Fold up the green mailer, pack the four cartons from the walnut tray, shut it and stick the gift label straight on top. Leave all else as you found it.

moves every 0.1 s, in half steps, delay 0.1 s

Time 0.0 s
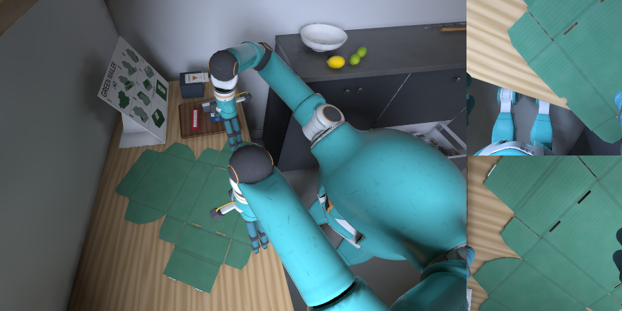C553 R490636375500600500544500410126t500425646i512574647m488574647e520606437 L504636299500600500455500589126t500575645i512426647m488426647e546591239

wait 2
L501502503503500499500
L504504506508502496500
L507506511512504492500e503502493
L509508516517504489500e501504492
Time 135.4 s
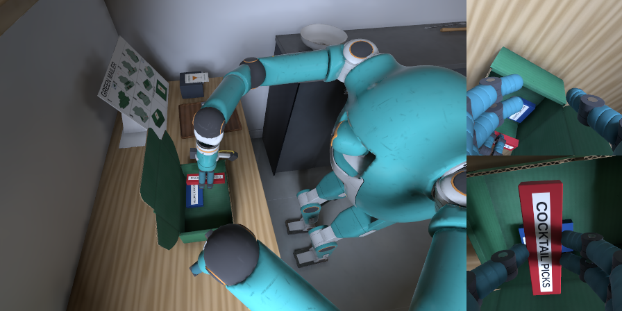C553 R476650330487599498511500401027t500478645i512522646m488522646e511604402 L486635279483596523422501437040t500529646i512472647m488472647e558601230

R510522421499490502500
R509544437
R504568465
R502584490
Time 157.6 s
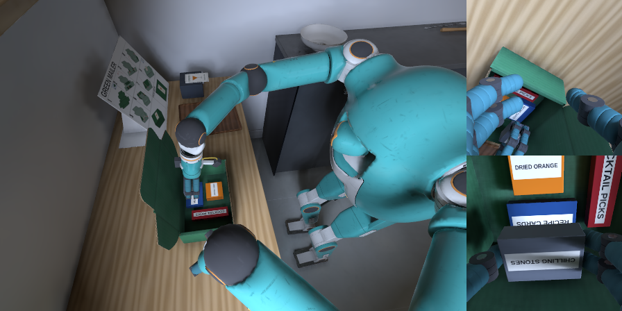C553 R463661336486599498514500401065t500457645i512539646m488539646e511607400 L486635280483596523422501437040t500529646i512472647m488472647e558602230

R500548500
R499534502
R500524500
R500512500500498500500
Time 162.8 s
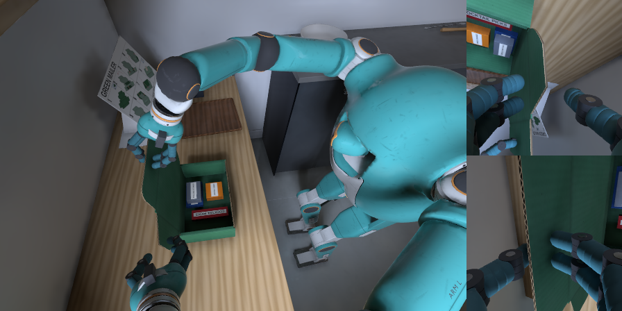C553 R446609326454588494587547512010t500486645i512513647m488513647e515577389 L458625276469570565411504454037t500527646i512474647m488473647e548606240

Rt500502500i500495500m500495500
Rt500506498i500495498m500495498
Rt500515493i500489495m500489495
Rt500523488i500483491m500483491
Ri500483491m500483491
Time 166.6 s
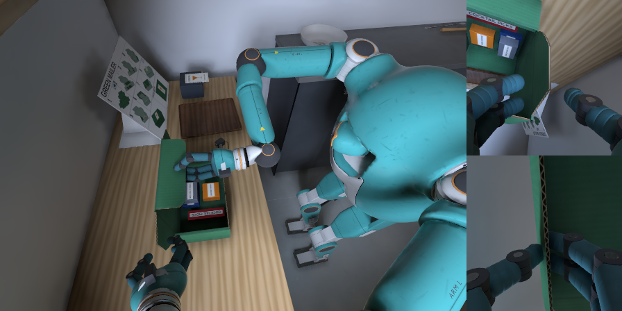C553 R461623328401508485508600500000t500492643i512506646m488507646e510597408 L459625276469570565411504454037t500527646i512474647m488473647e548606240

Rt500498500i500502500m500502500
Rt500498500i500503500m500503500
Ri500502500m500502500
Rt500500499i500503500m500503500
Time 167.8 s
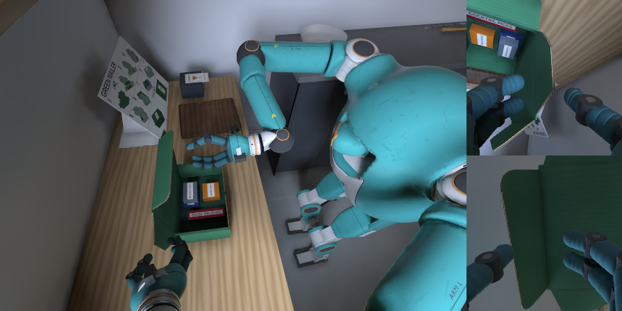C553 R472620344402511485511599500046t500463645i512526647m488526646e512593427 L459625276469569565411504454037t500527646i512474647m488473647e548606240

R482496583476488449500t500508500
R478496577473486441500t500506500
R473496573471486436500
R469498567471486436500
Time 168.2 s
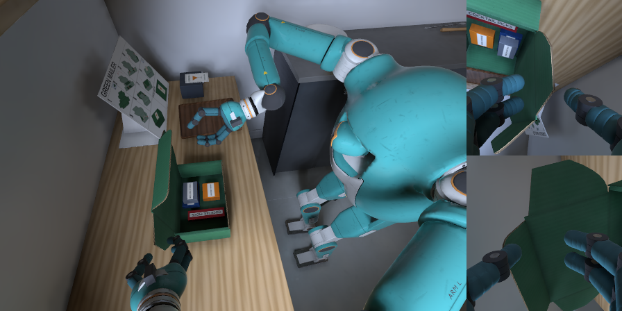C553 R468620362415544472549586486038t500471645i512527647m488527646e525583455 L459625276469569565411504454037t500527646i512474647m488473647e548607240

R469498555472486443500
R469498544474488450500
R469498538476490455500
R467500532476490455500e502520507
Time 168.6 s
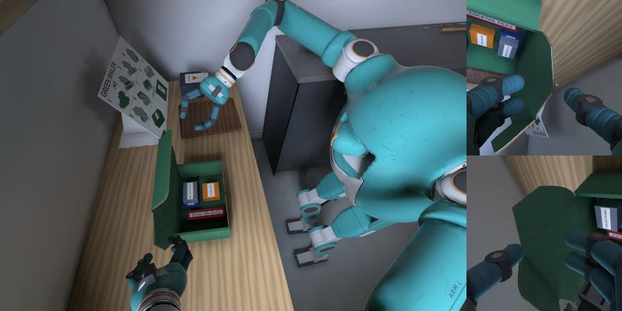C553 R462620373440566454580556477037t500472645i512527647m488527646e534578465 L459625276469569565411504454037t500527646i512474647m488473647e548607240

R463502531476488450500e483542494
R463506525476486449500e470546478
R460504515474486450500e456540458
R456510503477488453500
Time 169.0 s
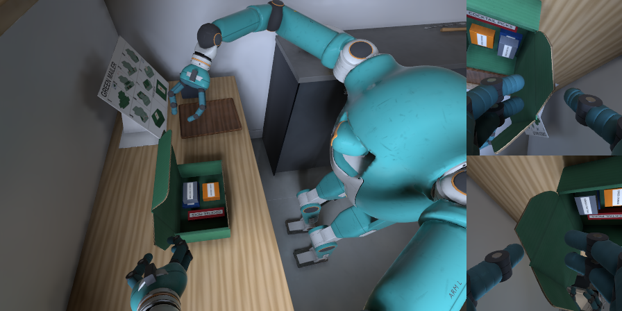C553 R455621379471572438595520478037t500472645i512527647m488527646e529587461 L458625276469570565411504454037t500527646i512474647m488473647e548606240

R444524479483492466500
R437536462490496481500
R459526472
R485510490
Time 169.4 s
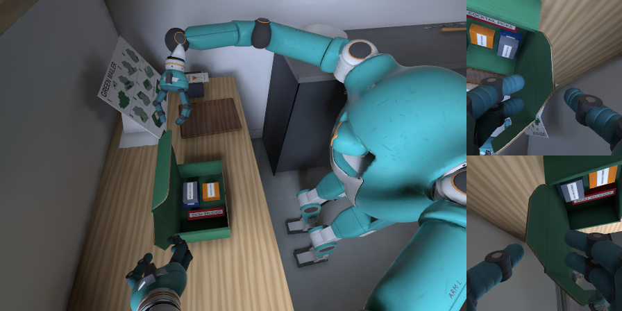C553 R444626374491569428598496483037t500472645i512527647m488527646e518594445 L458625276469570565411504454037t500527646i512474647m488473647e548607240

R499500504
hold
hold
hold
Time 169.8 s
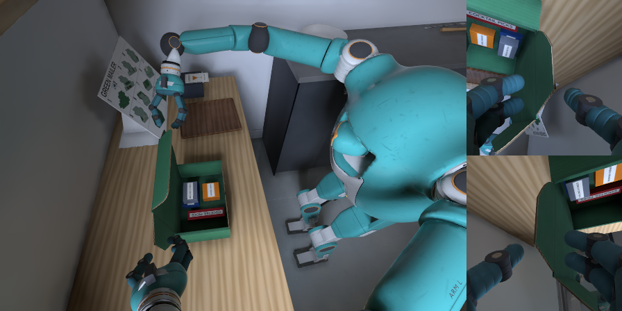C553 R443626374490569429598496482037t500472645i512527647m488527646e518594445 L459625276469570565411504454037t500527646i512474647m488473647e548606240

R498502499
hold
hold
R499502497 L497504503
R497516486 L481522527
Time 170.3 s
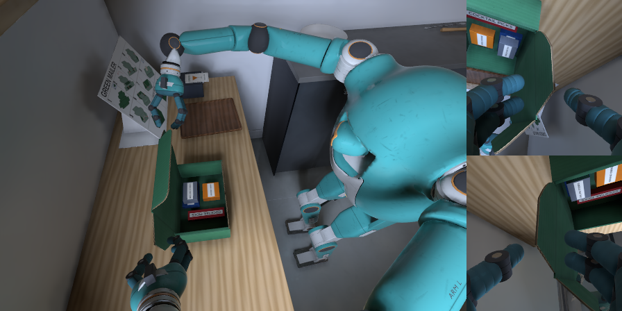C553 R443627374489569429598496482037t500472645i512527647m488527646e518594445 L458625276469570565411504454037t500527646i512474647m488473647e548607240

R495530473 L469540550500502500500
R497534467 L473542550
R499528470e496506488 L486528533
R503514482 L497512514
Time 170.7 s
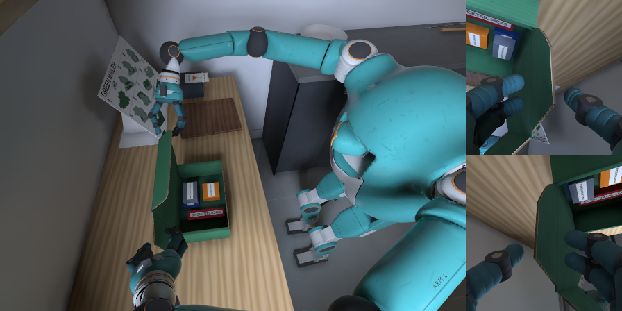C553 R442633368489569429598496482037t500472645i512527647m488527646e516597442 L453632285470570565411504455037t500527646i512474647m488473647e544610246

R503504493 L501504503
hold
hold
Rt500503500i500496500m500496500 Lt500495500i500505500m500505500
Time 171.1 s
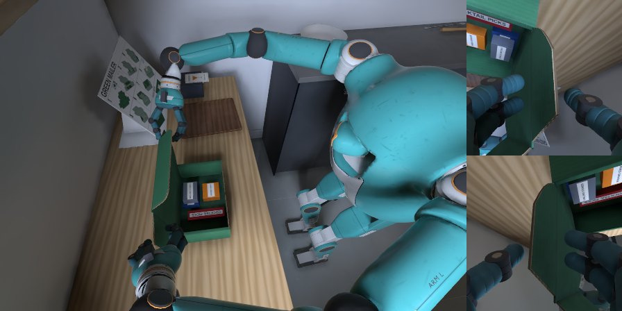C553 R443634367489569429598496482037t500472645i512527647m488527646e516597441 L453633286470570565411504455037t500527646i512474647m488473647e544610246

Rt500504500i500495500m500495500 Li500506500m500506500
Rt500504500 Lt500495500i500506500m500506500
Rt500504500i500495500m500495500 Lt500495500i500506500m500506500
Rt500504500i500495500m500495500 Lt500495500i500506500m500506500
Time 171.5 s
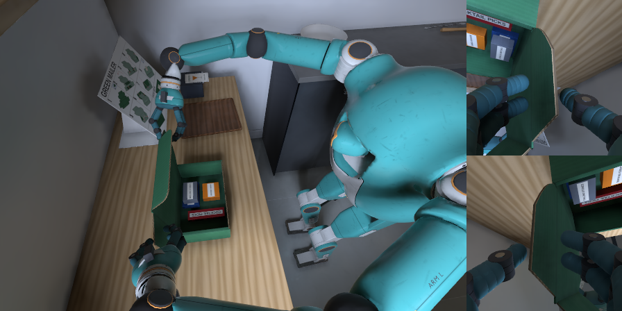C553 R443634367489569429598496482028t500477645i512522647m488522646e516597441 L453633286470570565411504455025t500522646i512480647m488480647e544610246

Rt500504500i500495500 Lt500495500i500506500m500506500
Rt500504500i500495500m500495500 Lt500495500i500506500m500506500
Rt500504500i500495500m500495500 Lt500495500i500506500m500506500
Rt500504500i500495500 Lt500495500i500506500m500506500
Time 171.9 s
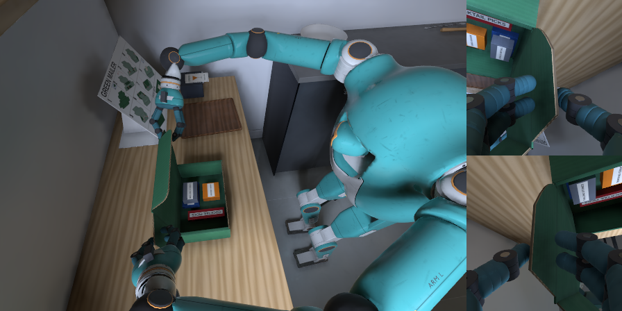C553 R443634367489569429598496482017t500481645i512516647m488516646e516597441 L453633286470570565411504455012t500515646i512487647m488486647e544610246

Rt500504500i500495500m500495500 Lt500495500i500506500m500506500
Rt500504500i500495500m500495500 Lt500495500i500506499m500506499
Rt500504500i500495500m500495500 Lt500495500i500506499m500506499
Rt500504500i500495500m500495500 Lt500495498i500504498m500505498
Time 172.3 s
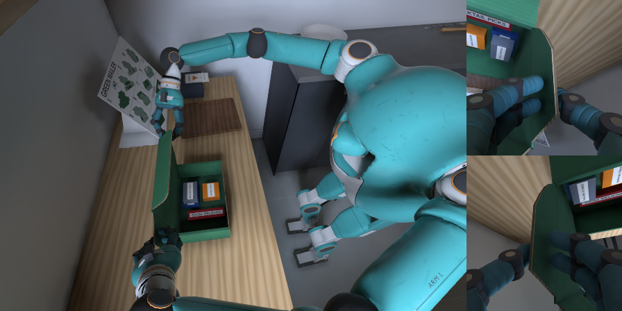C553 R443634367489569429598496482009t500485645i512511647m488512647e516597441 L453633286470570565411504455003t500511646i512493647m488491647e544610246

Rt500504500i500495500m500495500 Lt500487493i500509495m500512494
Rt500504500i500495500m500495500 L499500502t500479487i500515491m500518490
Rt500504499i500497499m500497499 Lt500478487i500516492m500519490
Rt500512494i500492495m500490495 Lt500478487m500519490
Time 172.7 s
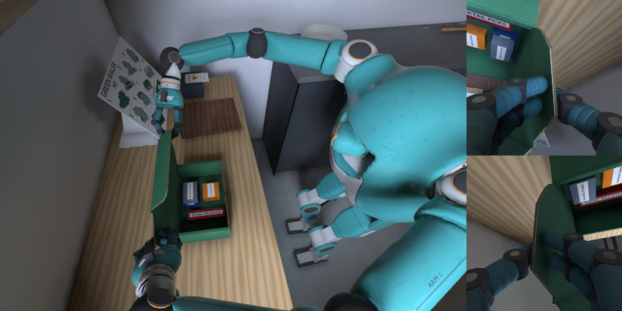C553 R443634367489569429598496482001t500488646i512506647m488508647e516597441 L453633286470570565411504455000t500509645i512495645m488492646e544610246

Rt500520488i500486491m500484491 Lm500519491
Rt500522487i500485491m500482490
Ri500484492
Ri500485493
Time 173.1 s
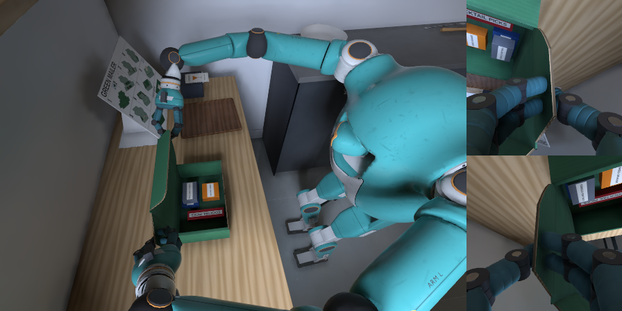C553 R443634366490569429598496482000t500491644i512504645m488507646e516597441 L453633286470570565411504455000t500509645i512495645m488493646e544610246

hold
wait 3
R499498502 L501498498
hold
hold
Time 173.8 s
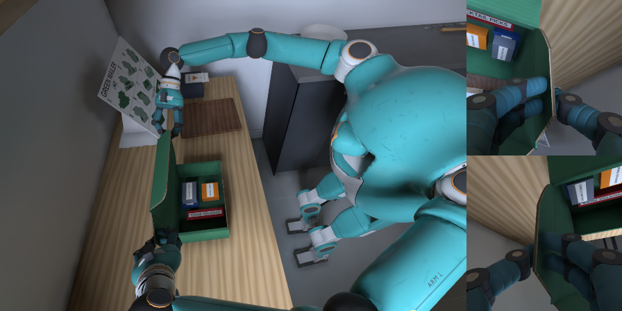C553 R443634366490569429598496482000t500491644i512504645m488507646e516597441 L453633286470570565411504455000t500509645i512495645m488493646e544610246

R499498502
hold
R504498501500504500500 L503498499499498502500
R523498502499514502500 L520498503499488504500
R546498502500524506500 L541500509500480504500
R554498499500534506500 L548500514500472504500
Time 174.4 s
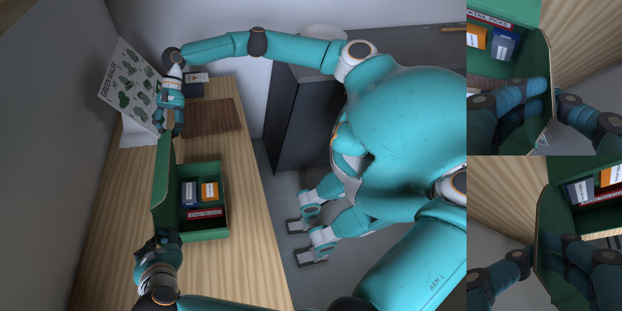C553 R447634367481569430596498473000t500491644i512504645m488507646e520595450 L457633287463569562415502448000t500509644i512496645m488493646e550614240

R545500493499540504500 L541498515500462504500
R532500488497544501500 L527500519501458503500e550500459
R525500486497544501500 L518500521503458503500
R521500484497544501500 L513500522502456501500
